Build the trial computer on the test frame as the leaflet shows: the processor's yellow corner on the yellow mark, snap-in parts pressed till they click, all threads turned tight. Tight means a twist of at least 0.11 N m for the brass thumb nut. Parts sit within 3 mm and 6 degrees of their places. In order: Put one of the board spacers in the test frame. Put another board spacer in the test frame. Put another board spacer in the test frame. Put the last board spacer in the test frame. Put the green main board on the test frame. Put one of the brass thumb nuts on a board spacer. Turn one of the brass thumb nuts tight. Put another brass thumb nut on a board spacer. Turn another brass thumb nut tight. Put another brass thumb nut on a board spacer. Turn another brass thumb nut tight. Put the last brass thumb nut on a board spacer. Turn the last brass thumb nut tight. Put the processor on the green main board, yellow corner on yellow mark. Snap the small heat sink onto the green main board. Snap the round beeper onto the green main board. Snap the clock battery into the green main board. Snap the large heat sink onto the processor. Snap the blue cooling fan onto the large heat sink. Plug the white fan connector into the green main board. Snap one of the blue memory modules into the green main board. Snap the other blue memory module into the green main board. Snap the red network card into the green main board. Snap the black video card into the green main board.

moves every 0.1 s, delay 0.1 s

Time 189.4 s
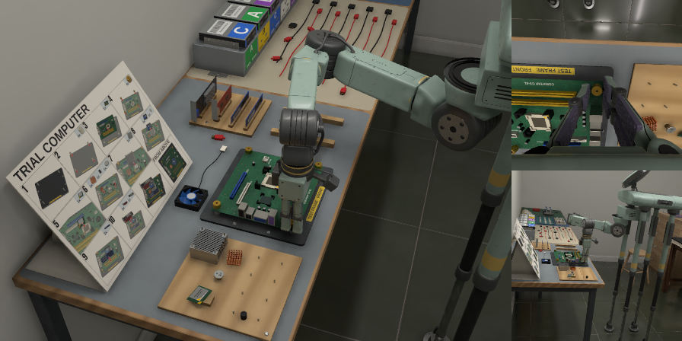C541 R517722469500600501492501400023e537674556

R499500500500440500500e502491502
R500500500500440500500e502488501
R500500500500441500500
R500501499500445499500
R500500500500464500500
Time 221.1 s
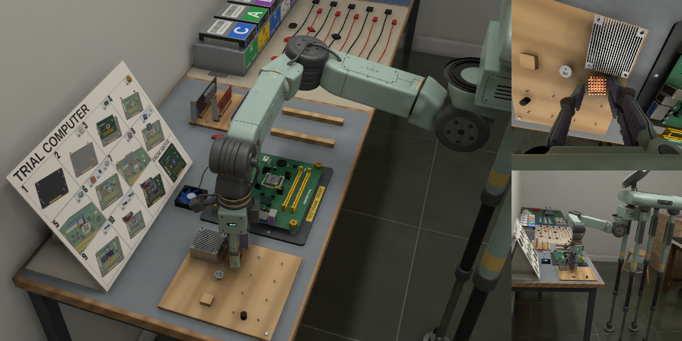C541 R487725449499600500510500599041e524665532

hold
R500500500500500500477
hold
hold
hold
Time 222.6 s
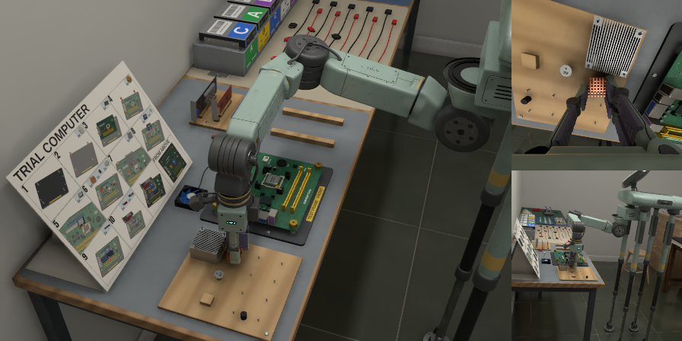C541 R488720449500600500508500600027e525661533

R512474533500471499500
R516486546500458499500
R519496554501451499500
R521499557501448499500
R521501555501449499500e534504547
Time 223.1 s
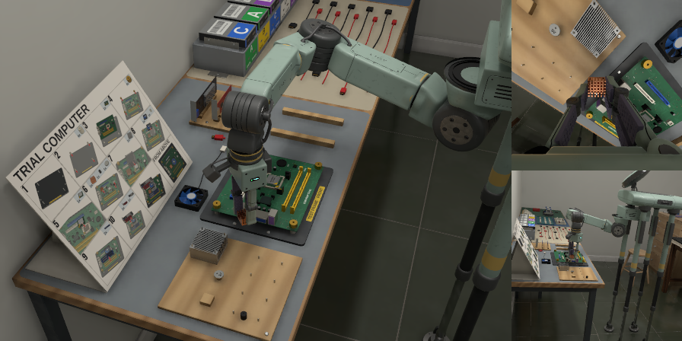C541 R495711470500600500445500584027e536663554

R519503551500453499500e535501541
R514510537500465499500
R509518524500477499500
R504520511501489499500
R501516504
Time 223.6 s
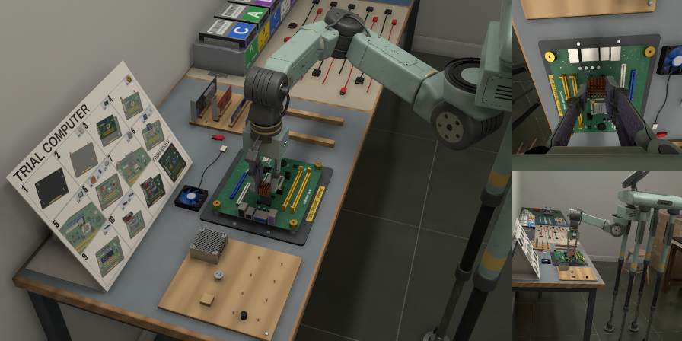C541 R503716490500600500406500534027e548667568

R500508500
hold
hold
hold
R499500500499501501500
R499502500
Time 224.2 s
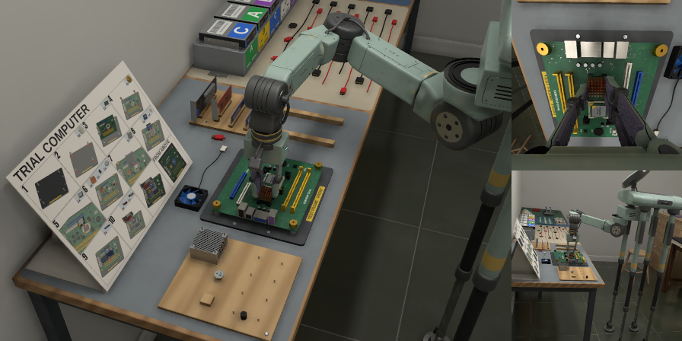C541 R503719490500600500406500533027e549668568

R499504500
R500506500
R500509500
R500512500
R500514500
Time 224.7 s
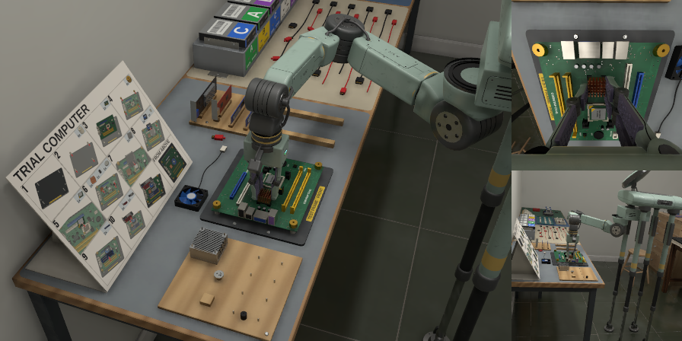C541 R503721491499600500406500534027e549670568

R499513500
R499514500
hold
hold
R499506500
R499499500
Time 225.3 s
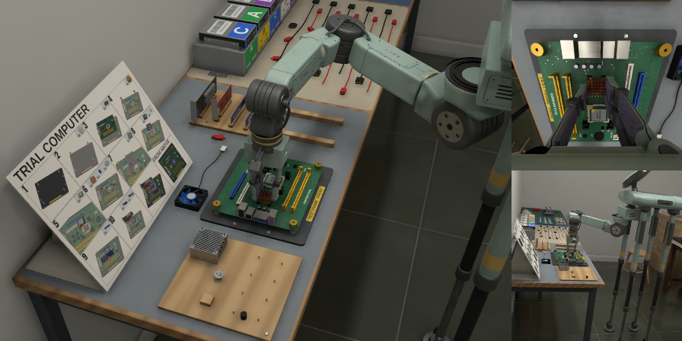C541 R503721491500600500406500534027e549670568

R499498499
R499497499
hold
hold
R499498500500500500510
R499499500500500500508
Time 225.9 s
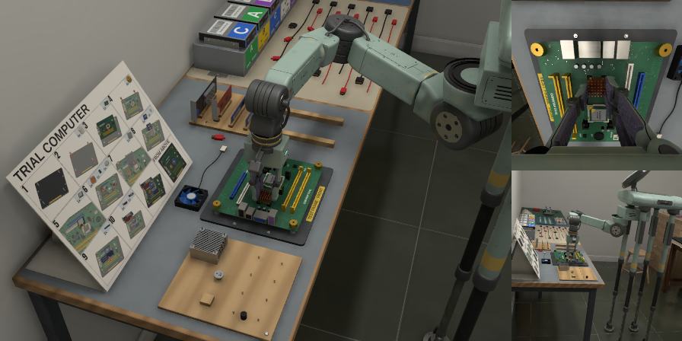C541 R503721491499600500406500534029e549669568

hold
hold
hold
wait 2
R500494500
R500486499
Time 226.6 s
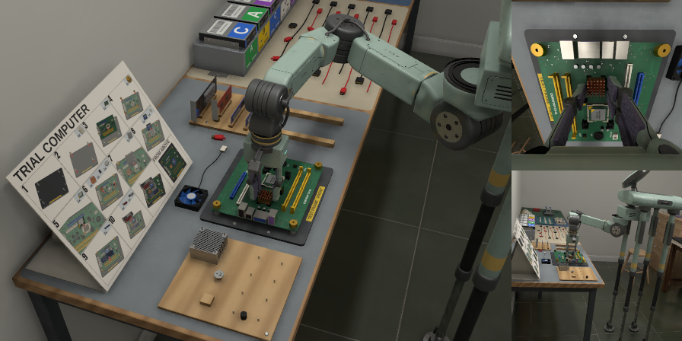C541 R503720491500600500406500534035e549669568

R500481498
R499481495500500500488
R498488485
R496495473
R495500460
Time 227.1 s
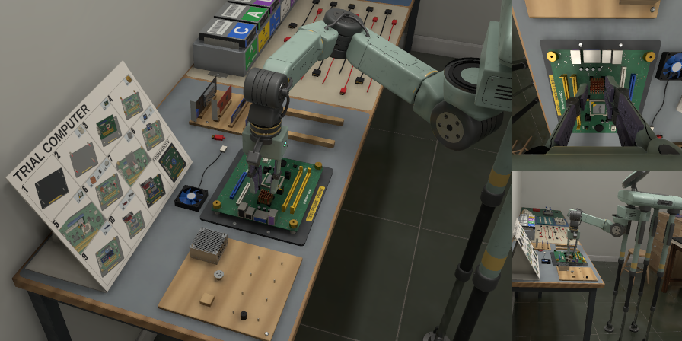C541 R502713484500600500406500534023e545664563

R494500451
R493500447
R493500445
R493500447e474499454
R493500446
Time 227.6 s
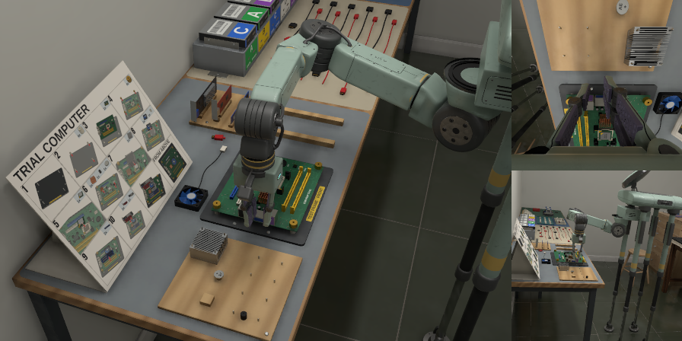C541 R498713457500600500406500534023e529662541

R493501447
R493500446
R493501445
R493505447
R493513450
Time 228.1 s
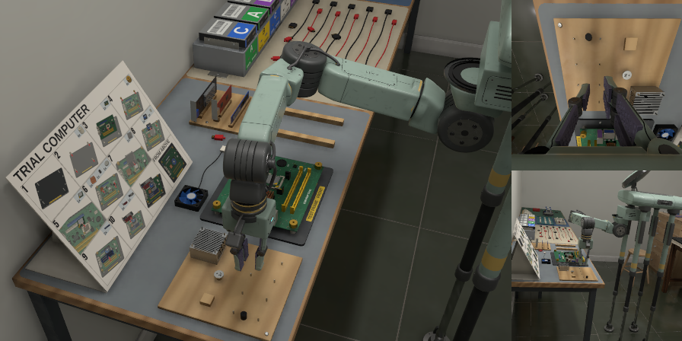C541 R494714429501600500406501534023e520661515

R493519456
R495519468
R497514481
R498507491
hold
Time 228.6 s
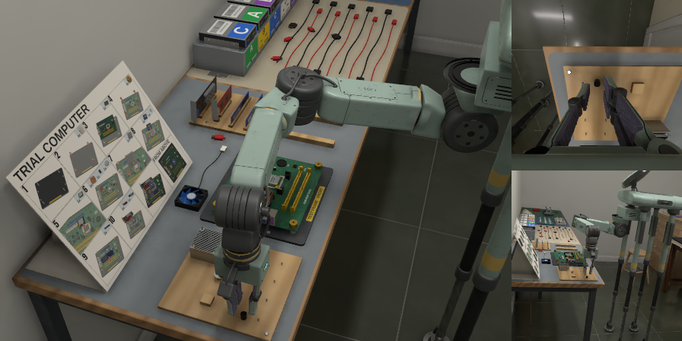C541 R492721413500600500406500534023e518665500

hold
hold
R501502501
R501504501
R500507501
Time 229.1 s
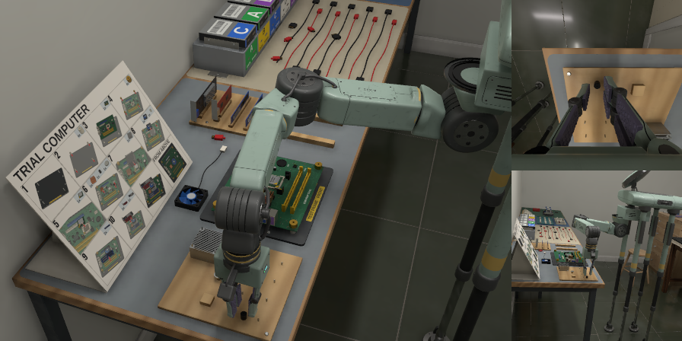C541 R492722414500600500406500534023e518665500

R500508500
R500508500
R500507500
hold
hold
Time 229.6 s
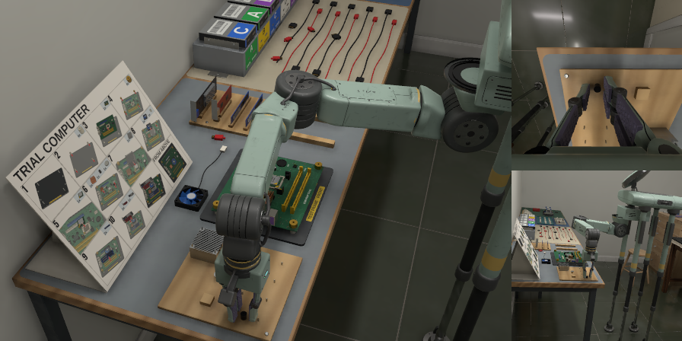C541 R492726414500600500406500534023e518667500

R500500500500501500477
hold
hold
hold
hold
